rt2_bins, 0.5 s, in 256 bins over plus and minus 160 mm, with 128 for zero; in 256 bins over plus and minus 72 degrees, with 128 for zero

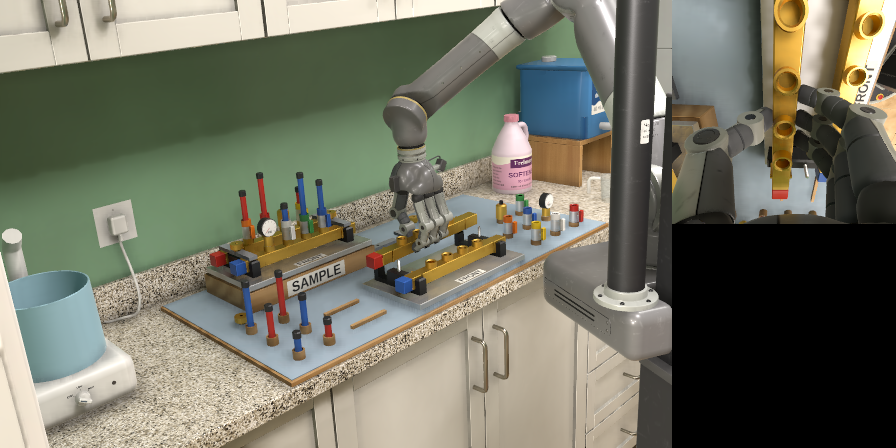R 487 269 978, 2 -4 -100, -91 -42 0, 20, tips 0 -22 175, 30 20 178, 0 21 178, -30 21 177. Camera -887 789 1502, 92 -23 -31, -27 -96 -9

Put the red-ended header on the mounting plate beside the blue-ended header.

0 127 128 110 126 135 129 246 128 128 128 128 128 128 128 128 128 128 128 128
